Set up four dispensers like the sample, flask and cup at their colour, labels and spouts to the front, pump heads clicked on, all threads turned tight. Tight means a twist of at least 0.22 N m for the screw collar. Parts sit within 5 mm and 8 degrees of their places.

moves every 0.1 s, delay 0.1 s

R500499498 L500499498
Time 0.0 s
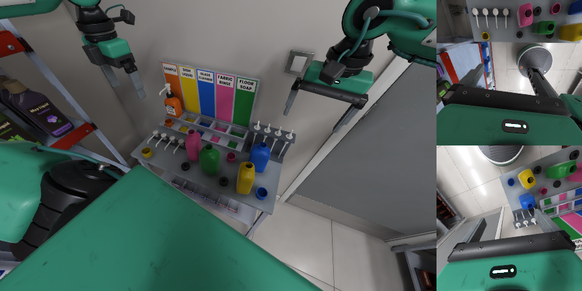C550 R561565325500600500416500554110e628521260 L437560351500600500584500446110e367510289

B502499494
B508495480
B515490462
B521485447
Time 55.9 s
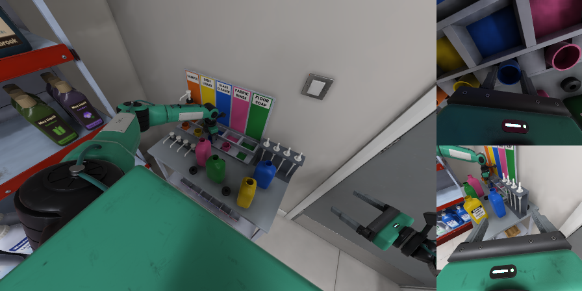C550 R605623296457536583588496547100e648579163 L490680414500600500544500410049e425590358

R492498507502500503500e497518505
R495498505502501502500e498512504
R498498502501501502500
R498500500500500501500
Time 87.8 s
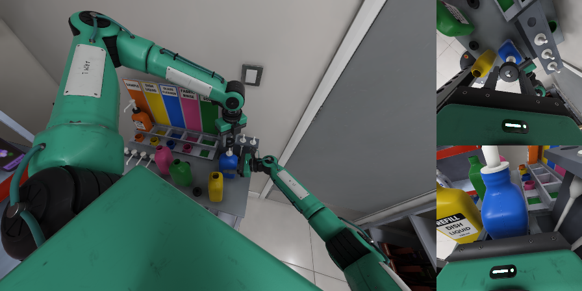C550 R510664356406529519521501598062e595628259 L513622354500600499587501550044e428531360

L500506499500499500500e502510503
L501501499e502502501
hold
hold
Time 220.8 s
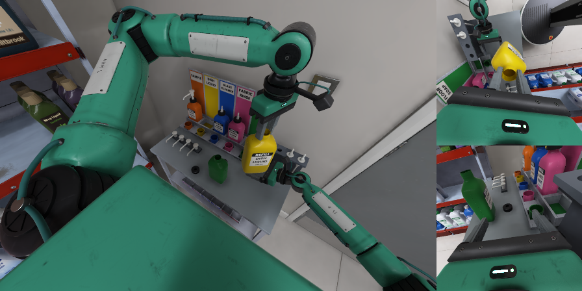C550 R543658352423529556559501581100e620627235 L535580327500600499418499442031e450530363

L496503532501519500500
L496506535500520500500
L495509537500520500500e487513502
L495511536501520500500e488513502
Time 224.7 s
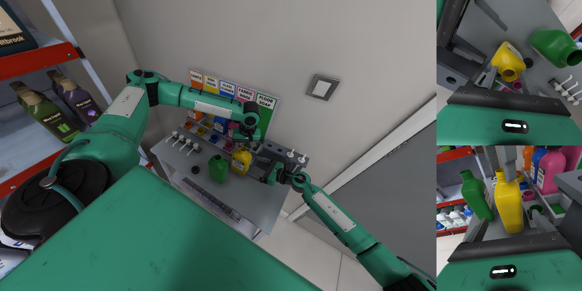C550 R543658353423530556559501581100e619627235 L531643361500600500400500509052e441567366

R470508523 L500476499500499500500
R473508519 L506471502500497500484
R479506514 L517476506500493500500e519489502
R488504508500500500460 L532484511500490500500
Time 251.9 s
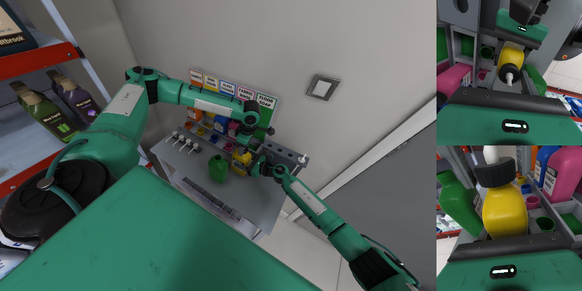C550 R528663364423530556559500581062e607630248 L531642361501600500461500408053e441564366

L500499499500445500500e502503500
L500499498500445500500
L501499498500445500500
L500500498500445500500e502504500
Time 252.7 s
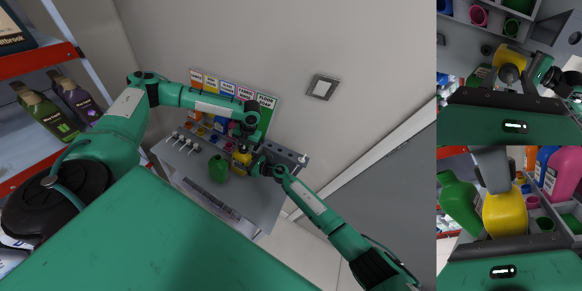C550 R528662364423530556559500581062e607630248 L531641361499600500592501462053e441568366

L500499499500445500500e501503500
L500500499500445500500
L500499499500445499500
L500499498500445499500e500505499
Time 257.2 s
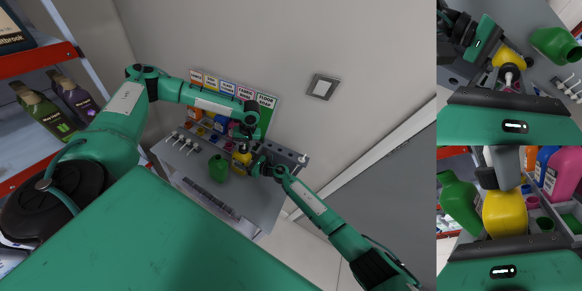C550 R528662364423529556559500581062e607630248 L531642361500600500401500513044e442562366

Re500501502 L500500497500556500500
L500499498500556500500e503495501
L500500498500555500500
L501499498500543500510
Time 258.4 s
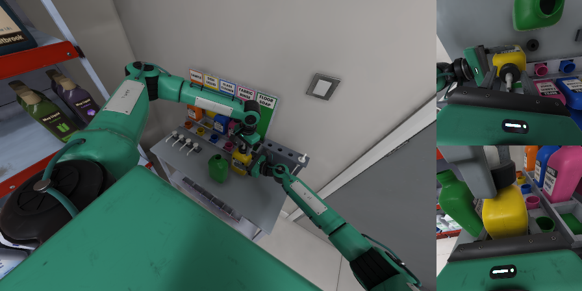C550 R528663364423530556559500581062e607630248 L531642361500600499432501574053e442562366

L500500498500445500500e501504500
L501498499500445500500
L500499499500445500500
L500499499500444500500e502503500
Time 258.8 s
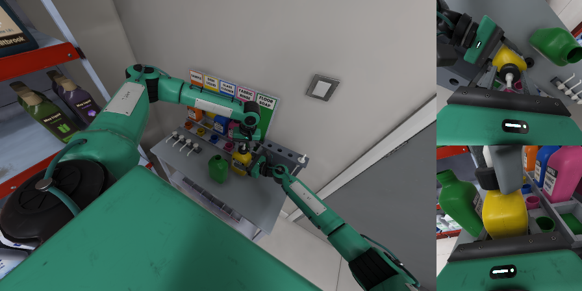C550 R528663364423530556559500581062e607630248 L531643361501600500401501514053e442563366

L500499498500444500500
L500498498500445500500
L500499498500445500500
L500499499500445500500e502503500
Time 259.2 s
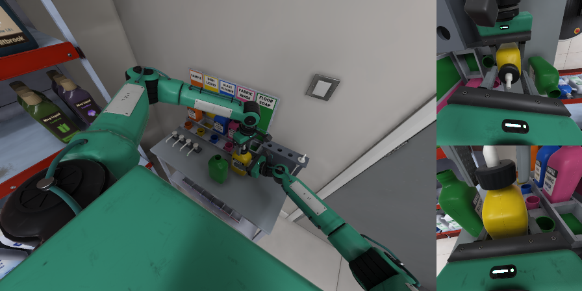C550 R528663364423530556559500581062e607630248 L531642361501600500421501439053e441564366

L500499499500444500500
L500499499500444500500
L500499499500445500500e502503500
L500499499500445500500
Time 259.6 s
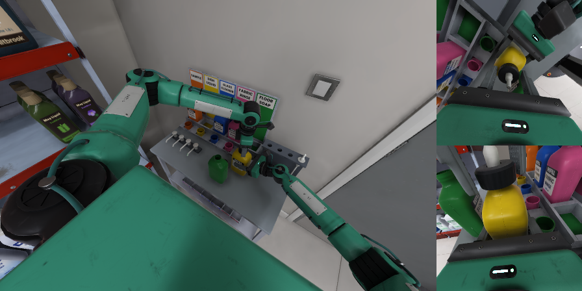C550 R528663364423530556559500581062e607630248 L531642361500600501499501400053e441566366

L501499499500445500500
L500500498499444500500
L500499498500444500500e501503500
L499499498500445500500
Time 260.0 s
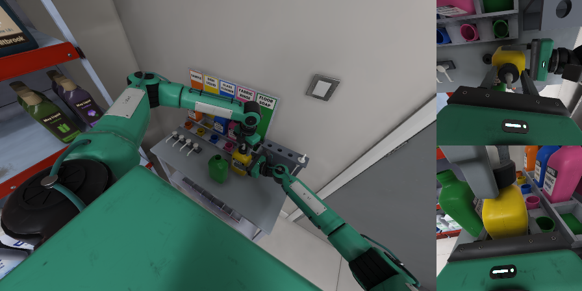C550 R528663364423530556559500581062e607630248 L531643361500600500571500429053e441568366

L501498499500445500500
L500499499500445500500
L500499499500445500500e501504500
L500499498500445500500
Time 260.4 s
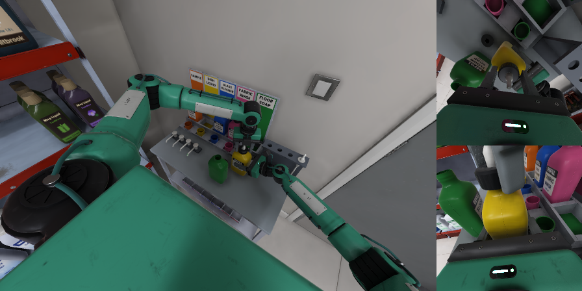C550 R528663364423530556559500581062e607630248 L531642361499600500600501491053e441570366

L500499498500445500500
L500499498500445500500e500505499
L500499499500445500500
L501498499501456500500
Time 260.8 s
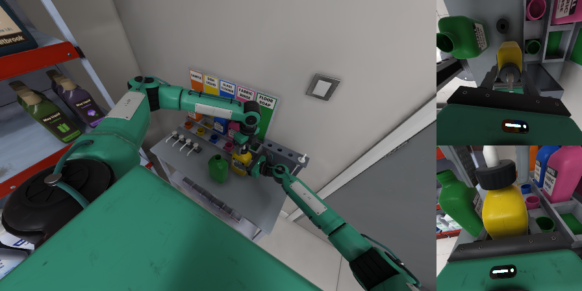C550 R528663364423530556559500581062e607630248 L531643361499600499570501572053e440572365

L500500498501477500500
hold
hold
hold
L500498499500500500485
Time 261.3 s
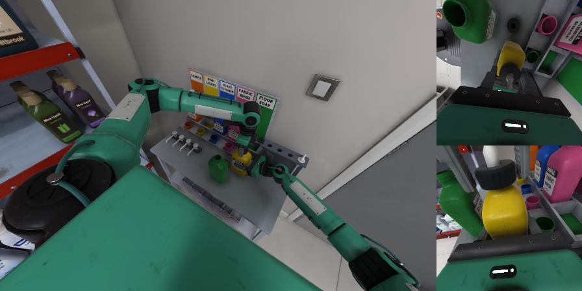C550 R528663364423530556559500581062e607630248 L531643361499600500545500589053e440573365

hold
hold
hold
L500499498500508500500
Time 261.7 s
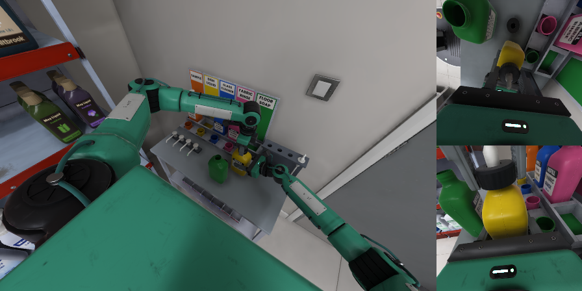C550 R528663364423530556559500581062e607630248 L531643361500600500545500589043e440573365

L500499498500522500495e503496501
L500499498500532500500
L500499499500536500500
L500499499500535500500
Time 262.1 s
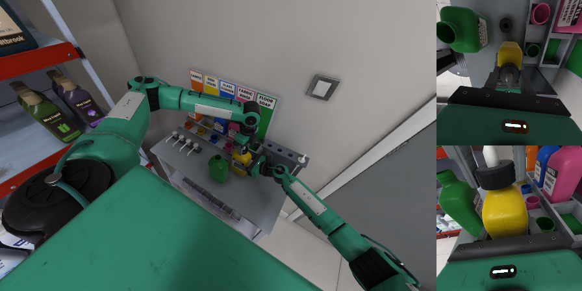C550 R528663364423530556559499581062e607630248 L531643361500600500571500570043e440571365

L500499499500533500500
L500499499500532500500e503495501
L500499498500532500500
L501499498500532500500
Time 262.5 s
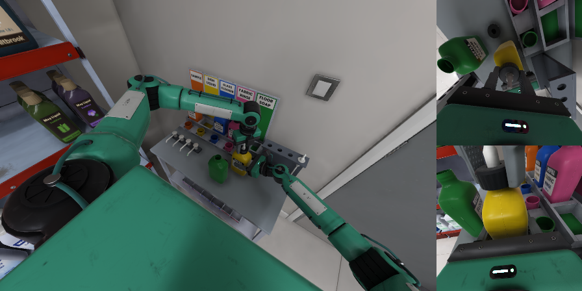C550 R528663364423530556559500581062e607629248 L531643361500600500596500529043e440570365

L501499499500532500500
L500499499500533500500
L500499499500534500500
L500499499501535500500e503494501
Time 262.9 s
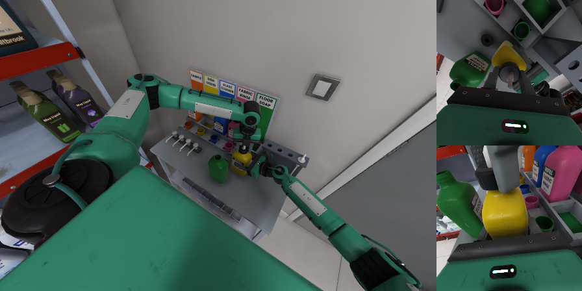C550 R528663364424530558561500579062e607630248 L531643361500600500600500491044e440570366

L500499499501535500500
L500499498500527500500
L500499498500514501500
L501499499
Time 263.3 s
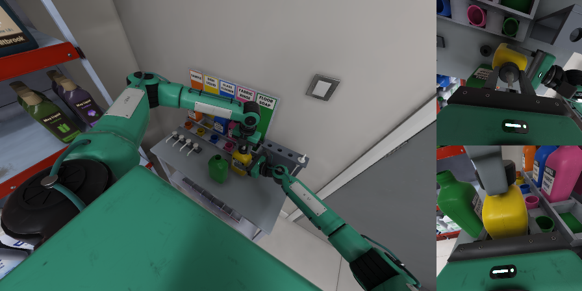C550 R528663364424530558561500579062e607630248 L531643361500600500586500448044e441568366

L501499499500502500494
hold
hold
hold
hold
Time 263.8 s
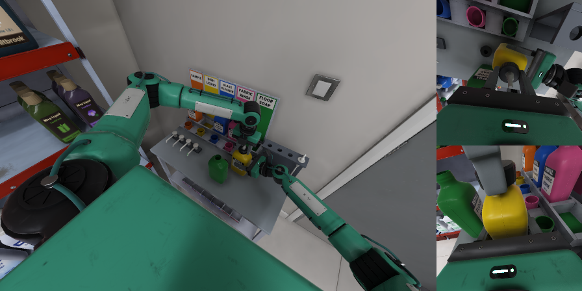C550 R528663364424530558561500580062e607630248 L531643361499600500585500448044e441568366

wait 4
R499498498500498500538
hold
hold
hold
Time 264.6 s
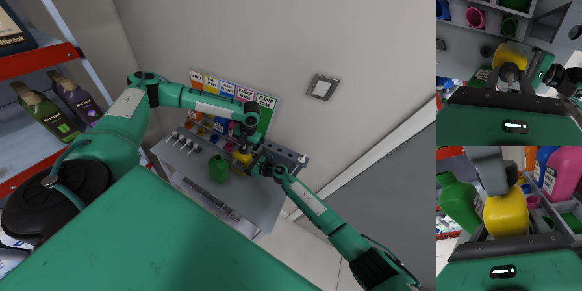C550 R528663364423530557560501580098e607630248 L531643361500600500584500446043e441568366

hold
hold
L500490498
L500474498
R500499498 L500458500
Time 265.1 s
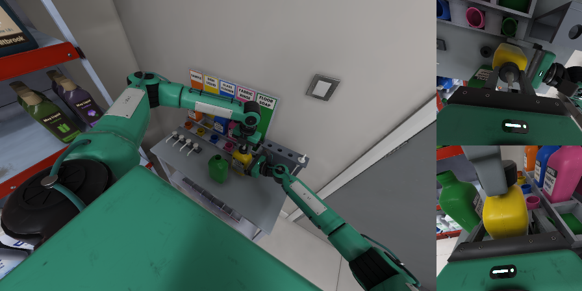C550 R528663364423530556559500581100e607630248 L531642361500600500584500446043e441568366

L498448501
L493446505500499500500e491475500
L485449512e486476498
Re497500501 L477456521501499500500e477481496
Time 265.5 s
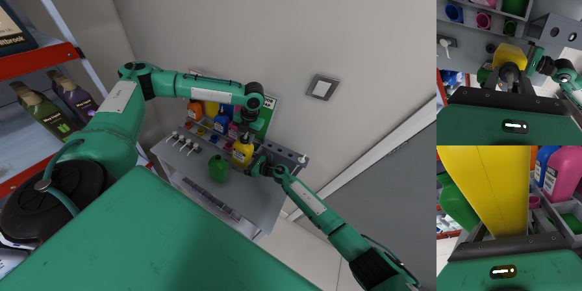C550 R528663364423530556559500581100e607630248 L530623362500600500585500447043e438559366

L469466527501499500500e473488494
L463476532500499500500e469493492
L461483535e469495491
L461488536500499501500e472498491
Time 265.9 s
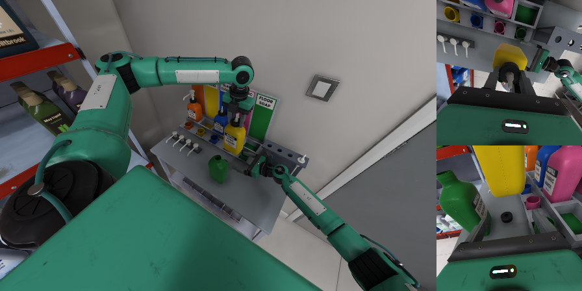C550 R528663364423530556559500581100e606630248 L518608373500600500585500448043e426553363

L462490539e477500492
L465491541501499500500e482499493
L468491543501499500500
L472491545
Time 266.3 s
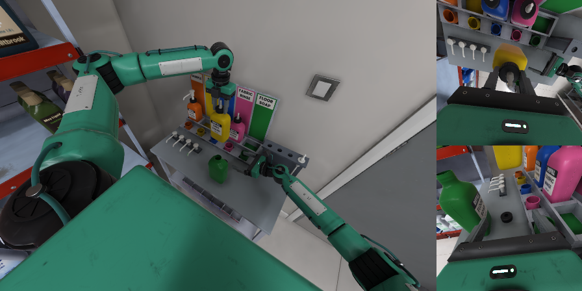C550 R528663364423530556559500581100e607630248 L502604389500600500586500449043e414553359

L475491547
L479491549500499500500
L483491551
L486491552501499501500e524494509
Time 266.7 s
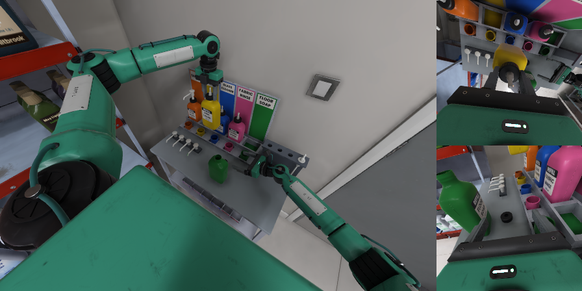C550 R528663364423530556559500581100e607630248 L492601407500600500586500449043e413552359

L487491552501499501500
L489495550
L491505544501499500500
L493521535
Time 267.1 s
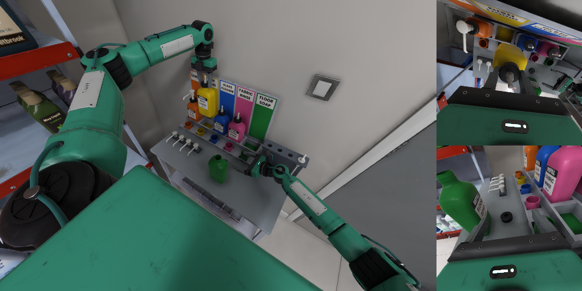C550 R528663364423530556559500581100e607630248 L485598429500600499587500451043e423550362

L495538523501499500500
L498549512
L500551504501499500500e511521503
L501544500e509517502
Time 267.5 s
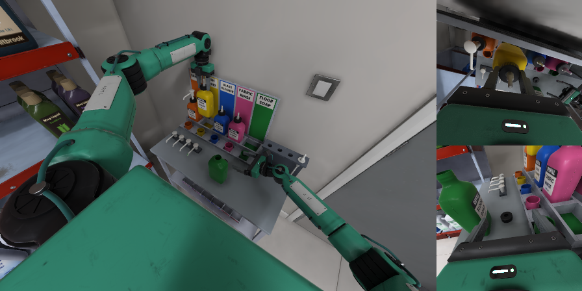C550 R528663364423530556559500581100e607630247 L482609442500600499588500452043e431557364

L501532498
L501520497
L501509498
L500503498
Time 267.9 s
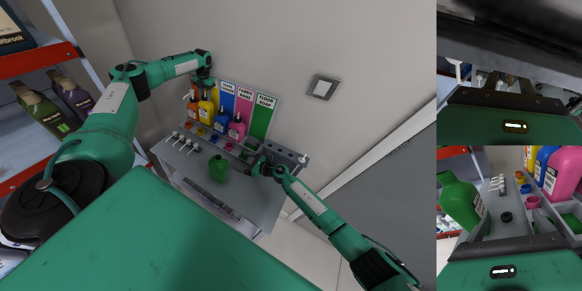C550 R528662364423530556559500581100e607629247 L482627443500600500588500452043e432562364

hold
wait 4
L501498498
hold
L501497497
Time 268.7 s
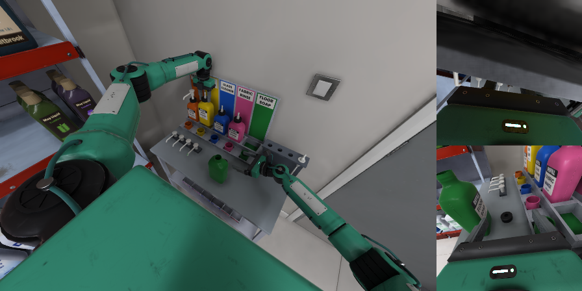C550 R528662364423530556559500581100e607630247 L482628443500600500588500452043e432563365

hold
hold
hold
L502509500
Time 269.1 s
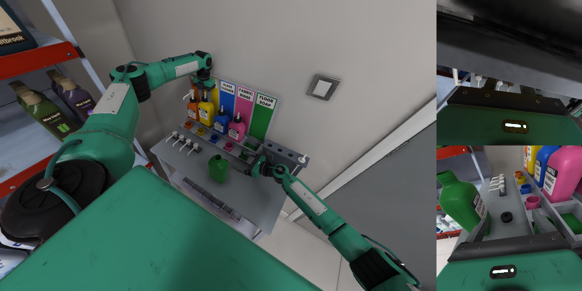C550 R528662364423530556559500581100e607630248 L482628443500600500588500452043e432562364

L504520501501500499500
L503526501
L501523499
R500498498 L500516498
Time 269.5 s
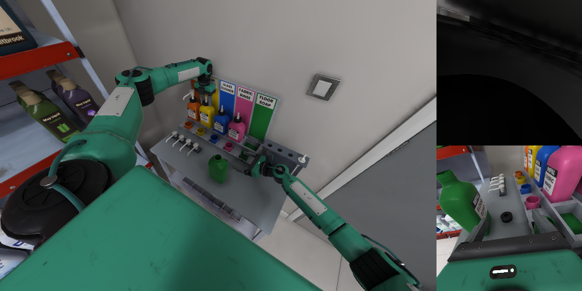C550 R528662364423530556559500581100e607629247 L483637444501600501588500452043e434566365

L500511498
L500504498
hold
hold
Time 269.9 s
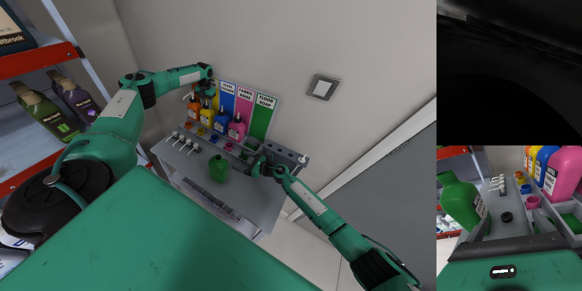C550 R528662364423530556559500581100e607629248 L483641444501600501588500452044e435569365

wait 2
L500499499
L500500500500500500516
hold
L500499499
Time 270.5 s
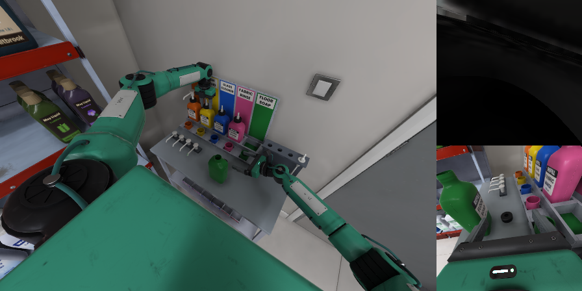C550 R528662364423530556559500581100e607629248 L483641444501600501588499452058e435569365

hold
R502498497
R512494490 L500497498
R521491484501501500500 L500493498
